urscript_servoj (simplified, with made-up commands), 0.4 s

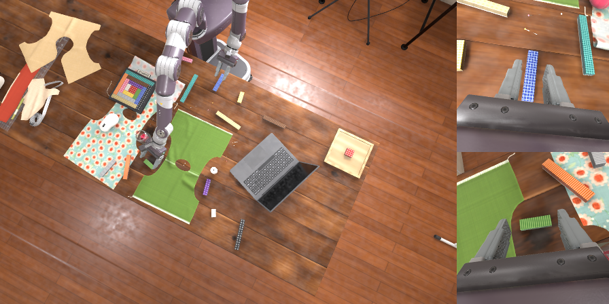R joints 61 67 5 62 -86 20 -75, 316 -813 906, 1 -73 -68, -100 -2 1, 75. L joints -55 20 58 88 152 40 8, 281 -245 909, 17 -78 -61, -97 -22 0, 35. Torso joints 728. Base. Camera 718 -656 2226, -10 10 -99, 74 67 -1
right: servoj([1.0664, 1.1776, 0.0932, 1.0832, -1.5037, 0.3560, -1.3100])
right: rq_move(52)
left: servoj([-0.9613, 0.3548, 1.0055, 1.5389, 2.6562, 0.7015, 0.1447])
left: rq_move(160)
set_torso([0.728])
set_base([0.000, 0.000, 0.0000])

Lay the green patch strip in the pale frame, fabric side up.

right: servoj([1.0844, 1.3491, 0.0110, 0.9468, -1.3989, 0.3471, -1.4321])
left: servoj([-0.9830, 0.4891, 1.0049, 1.4167, 2.6937, 0.7102, 0.1277])
set_base([0.000, 0.000, 0.0001])
